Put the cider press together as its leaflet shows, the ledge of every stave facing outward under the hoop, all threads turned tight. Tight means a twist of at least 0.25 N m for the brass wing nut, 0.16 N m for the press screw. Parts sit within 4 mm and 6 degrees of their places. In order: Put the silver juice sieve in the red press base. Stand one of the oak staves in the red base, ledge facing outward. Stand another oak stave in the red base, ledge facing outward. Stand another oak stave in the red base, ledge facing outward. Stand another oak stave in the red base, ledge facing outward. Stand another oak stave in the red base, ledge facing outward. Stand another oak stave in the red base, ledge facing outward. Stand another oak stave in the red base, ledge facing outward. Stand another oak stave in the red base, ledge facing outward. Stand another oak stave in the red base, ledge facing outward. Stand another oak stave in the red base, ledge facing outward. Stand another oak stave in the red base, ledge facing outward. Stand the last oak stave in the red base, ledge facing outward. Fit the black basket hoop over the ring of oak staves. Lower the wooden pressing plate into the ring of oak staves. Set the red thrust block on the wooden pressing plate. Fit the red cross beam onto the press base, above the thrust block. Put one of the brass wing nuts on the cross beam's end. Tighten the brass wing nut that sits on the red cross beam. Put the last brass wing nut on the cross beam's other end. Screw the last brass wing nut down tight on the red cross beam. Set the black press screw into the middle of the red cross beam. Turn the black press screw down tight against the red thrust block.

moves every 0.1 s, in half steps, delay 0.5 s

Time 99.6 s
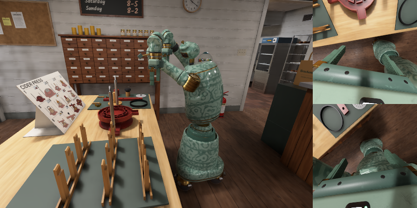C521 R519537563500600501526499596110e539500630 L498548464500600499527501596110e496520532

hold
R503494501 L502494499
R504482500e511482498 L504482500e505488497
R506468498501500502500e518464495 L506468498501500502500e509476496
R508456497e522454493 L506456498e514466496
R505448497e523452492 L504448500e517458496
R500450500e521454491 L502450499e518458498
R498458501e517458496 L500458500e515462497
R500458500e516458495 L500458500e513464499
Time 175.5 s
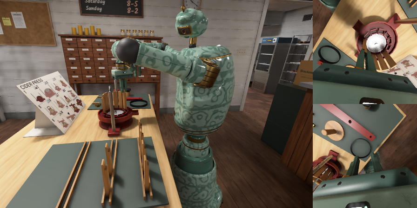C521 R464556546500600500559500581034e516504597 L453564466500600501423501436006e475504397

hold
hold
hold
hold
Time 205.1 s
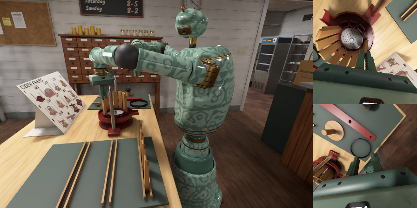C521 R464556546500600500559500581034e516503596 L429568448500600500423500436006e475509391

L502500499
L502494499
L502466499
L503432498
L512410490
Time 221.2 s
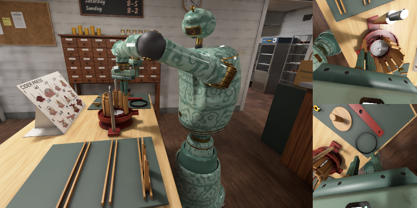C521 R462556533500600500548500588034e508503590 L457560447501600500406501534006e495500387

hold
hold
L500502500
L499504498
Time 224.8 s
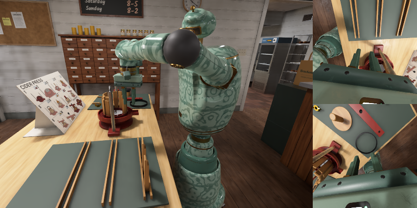C521 R462556533500600499548500588034e508503590 L473561403500600501400499506026e521502348

L543518396499482498500
L530536428499488498500
L516544461497494499500
L506528487
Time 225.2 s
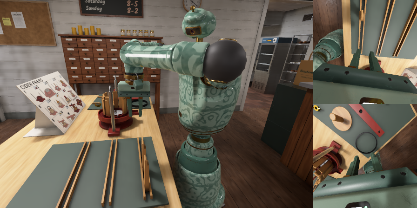C521 R462556533500600500548500588034e508503590 L483563377499600501400499491026e542509335

L502508496
L502500499
hold
L500506500
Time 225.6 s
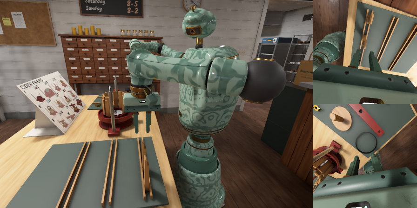C521 R462556533500600500548500588034e508503590 L489570361499600501402500482026e556517330

L500524500
L500538500
L500540500
L500534500
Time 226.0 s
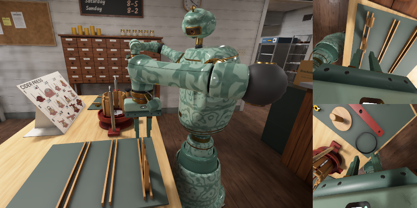C521 R462556533500600500548500588034e508503590 L490571361500600500402500481026e556517330

L501518502
hold
L502498499500500500500
L502498499500500500474
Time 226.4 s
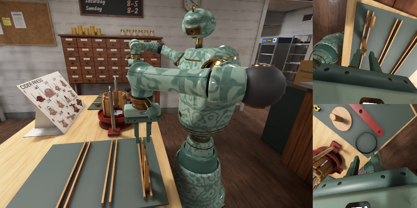C521 R462556533500600500548500588034e508503590 L489578361500600500402500481026e555519330

hold
hold
hold
L500500500
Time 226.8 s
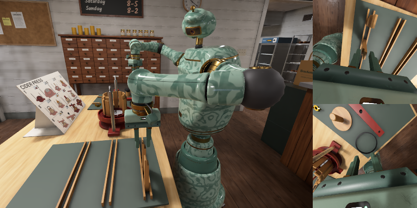C521 R462556533500600500548500588034e508503590 L489580361500600500402500481026e555519330

hold
hold
hold
hold
hold
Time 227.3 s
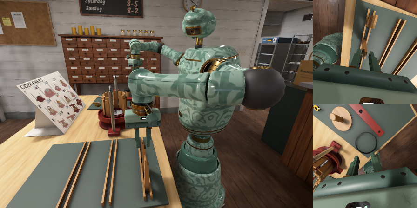C521 R462556533500600500548500588034e508503590 L489580361500600500402500481006e555519330

L500466500e502486503
L498432504500504500500e499474506
L488418529500518500500
L475420557500536500500
L461438584501552497500
L453462604502564499500
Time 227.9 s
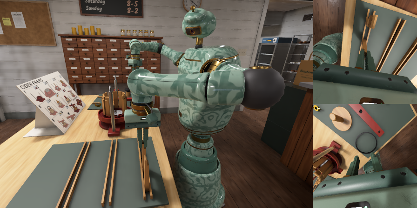C521 R462556533500600500548500588034e508503590 L489578361500600500402500481006e555518330

L448484612501568502500
L448496614501568502500
L447500617503566501500
L445500618503568501500
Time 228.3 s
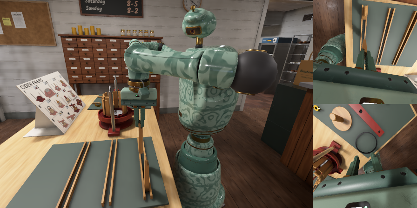C521 R462556533500600500548500588034e508503590 L484561372500600500400500507006e545508334

L447500617503568501500
L447500617501566502500
L444502617502566503500
L444502609503564501500
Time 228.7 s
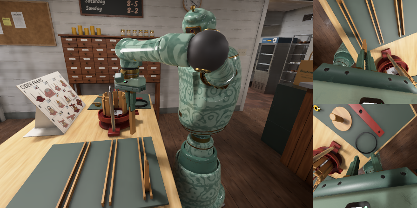C521 R462556533500600500548500588034e508503590 L473559397501600500417501555006e524500346

L450500582503552501500
L455502552502536503500
L458504531502520503500
L460508526
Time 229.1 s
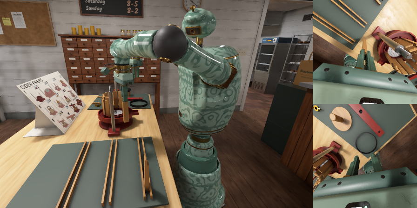C521 R462556533500600500548500588034e508503590 L461559423500600500454501589006e505498366

L458512527
L460512526498500501500
L475508516
hold
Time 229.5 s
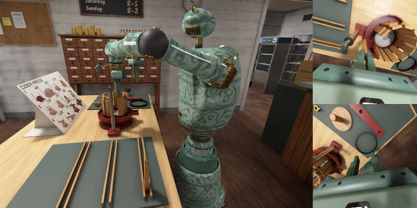C521 R462556533500600500548500588034e508503590 L451559437500600501482499598006e497498381

L499498498501500502500
L501498497
hold
L500504500
